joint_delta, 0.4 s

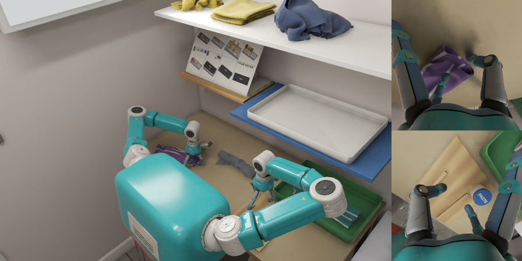R joints 107 61 -88 127 -81 72 -6, 382 -146 112, 10 7 -99, 5 -100 -6, 52, tips 0 -33 123, 96 0 108, 0 32 123, -94 0 110. L joints 68 77 -67 124 -95 85 -16, 388 318 15, -2 7 -100, 21 -98 -8, 47, tips 0 32 124, 96 0 108, 0 -29 123, -96 0 108. Torso joints 304. Base. Camera -380 -707 1153, 50 63 -59, 74 -66 -8

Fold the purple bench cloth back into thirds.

R501499500499501501500499t500500500i500500500m500501500r497500497 L495506497499497500493484t500492499i500500500m500508500r500500500 B500500500
